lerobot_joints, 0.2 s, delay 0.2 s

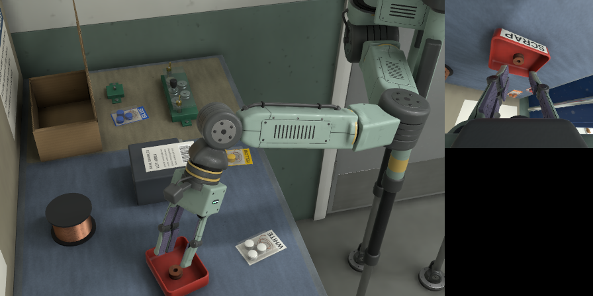R joints -109 95 81 81 -73 -77 138, 486 661 68, 18 48 -86, -93 36 0, 39. Torso joints 579. Base. Camera 213 1277 895, 22 -72 -66, -96 -29 0
{"j1.pos": -108.9, "j2.pos": 95.1, "j3.pos": 80.7, "j4.pos": 80.9, "j5.pos": -73.2, "j6.pos": -76.9, "j7.pos": 138.1, "grip.pos": 33, "t1.pos": 579.4, "forward.pos": 0.0, "left.pos": 0.0, "turn_left.pos": 0.0}

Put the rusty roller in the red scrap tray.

{"j1.pos": -112.3, "j2.pos": 101.1, "j3.pos": 75.1, "j4.pos": 85.9, "j5.pos": -78.9, "j6.pos": -83.3, "j7.pos": 136.6, "grip.pos": 50, "t1.pos": 578.7, "forward.pos": 0.0, "left.pos": 0.0, "turn_left.pos": 0.0}
